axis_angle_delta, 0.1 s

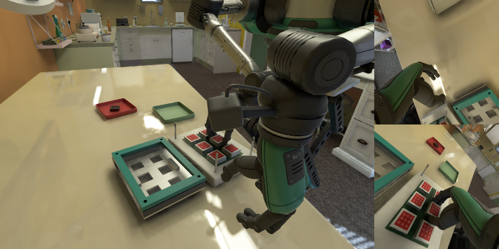R 395 -5 49, 0 0 -100, 1 -100 0, 32, tips 16 23 124, 24 70 126, 6 70 125, -10 43 56, -22 41 51. L 577 225 124, -3 -63 -77, -2 -77 63, 48, tips 15 -15 124, 23 -78 125, 7 -79 125, -10 -40 66, -21 -39 59. Base. Camera 780 372 380, -51 -72 -47, -82 58 1

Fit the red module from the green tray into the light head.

right position: 0.0 0.0 -0.4; rotation: 0.93 -0.36 -0.08 0.1; gripper: 1.7; thumb: 0.1 2.0 -0.5; index: -0.2 -1.1 -0.3; middle: -0.1 -1.0 -0.4; ring: 0.0 -0.1 0.0; little: 0.0 0.0 0.0
left position: 0.0 0.0 0.0; gripper: 4.9; thumb: -0.1 0.1 0.0; index: 0.0 0.0 0.0; middle: 0.0 -0.1 0.0; ring: 0.0 0.0 -0.1; little: 0.0 0.0 0.0
base: 0.0 0.0 0.0
